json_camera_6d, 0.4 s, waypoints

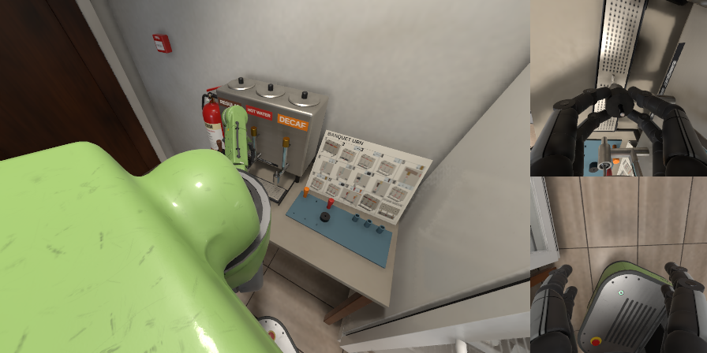R 288 870 635, 5 79 61, -52 54 -66, 126, tips 18 -74 147, 18 74 147, -18 74 147, -18 -74 147. L -87 -67 893, 10 59 80, 36 -77 53, 22, tips 20 20 146, 18 -19 145, -18 -17 145, -18 20 147. Base. Head 58 46. Camera 1498, 0 -70 -72
{"right": {"position": [0.288, 0.870, 0.635], "rotation": [0.853, 0.281, -0.441, -0.520, 0.543, -0.660], "gripper": 0.126, "thumb": [0.018, -0.074, 0.147], "index": [0.018, 0.074, 0.147], "middle": [-0.018, 0.074, 0.147], "ring": [-0.018, -0.074, 0.147]}, "left": {"position": [-0.087, -0.067, 0.893], "rotation": [-0.930, -0.233, 0.285, 0.355, -0.772, 0.527], "gripper": 0.022, "thumb": [0.020, 0.020, 0.146], "index": [0.018, -0.019, 0.145], "middle": [-0.018, -0.017, 0.145], "ring": [-0.018, 0.020, 0.147]}, "base": [0.000, 0.000, 0.000], "head": [1.017, 0.797]}

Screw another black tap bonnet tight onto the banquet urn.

{"right": {"position": [0.288, 0.870, 0.636], "rotation": [0.853, 0.281, -0.441, -0.520, 0.543, -0.660], "gripper": 0.126, "thumb": [0.018, -0.074, 0.147], "index": [0.018, 0.074, 0.147], "middle": [-0.018, 0.074, 0.147], "ring": [-0.018, -0.074, 0.147]}, "left": {"position": [-0.087, -0.067, 0.894], "rotation": [-0.995, 0.071, 0.066, -0.018, -0.809, 0.588], "gripper": 0.031, "thumb": [0.020, 0.024, 0.146], "index": [0.018, -0.023, 0.145], "middle": [-0.018, -0.021, 0.145], "ring": [-0.018, 0.025, 0.147]}, "base": [0.000, 0.000, 0.000], "head": [1.017, 0.797]}
